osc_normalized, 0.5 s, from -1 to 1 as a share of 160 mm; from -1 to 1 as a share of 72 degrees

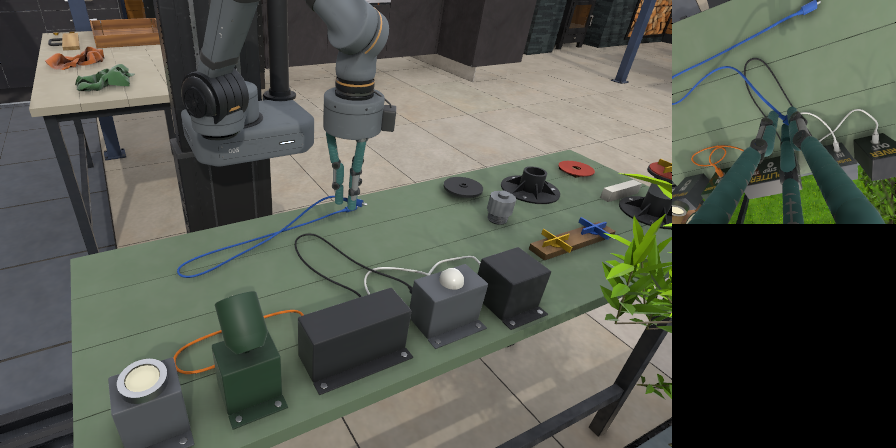R 476 108 963, -1 0 -100, -45 89 1, 18. Base. Camera 1127 -250 1391, -74 38 -55, 44 90 4

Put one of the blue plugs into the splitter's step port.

[0.549, -0.511, -0.373, 0.001, 0.003, -0.441, 1.00, 0.000, 0.000, 0.000]
